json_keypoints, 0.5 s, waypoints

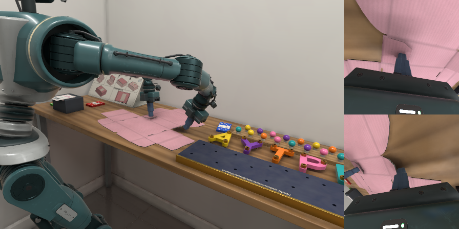R 558 -221 33, 1 43 -90, -1 -90 -43, 0. L 558 32 22, 0 -17 -99, 0 -99 17, 0. Base. Camera -203 -842 408, 69 65 -31, 70 -71 7
{"right": {"points": [556.8, -273.1, 141.0, 557.8, -212.2, 37.1, 557.6, -230.2, 28.5]}, "left": {"points": [558.4, 52.5, 140.0, 558.0, 22.2, 23.4, 557.9, 41.9, 20.0]}, "base": [0.0, 0.0, 0.000]}

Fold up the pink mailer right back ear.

{"right": {"points": [558.5, -217.9, 163.1, 559.2, -153.4, 61.4, 558.9, -171.3, 52.0]}, "left": {"points": [558.2, 53.0, 131.1, 557.1, 21.9, 14.8, 557.1, 42.0, 11.2]}, "base": [0.0, 0.1, 0.001]}
